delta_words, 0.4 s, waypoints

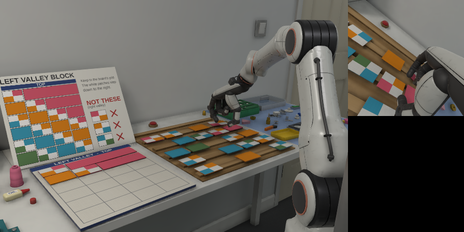R 206 436 1314, 1 100 -1, -61 1 79, 34, tips 22 29 161, 22 105 163, 9 62 105, -14 57 94, -30 56 84. Base. Camera 479, 1 30 96, 100 -2 0

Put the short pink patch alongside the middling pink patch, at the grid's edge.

R right 48 down 7 away 39 tipaway 0 close 1t499500500i500500500m500500500r500500499l500500500 B500500500
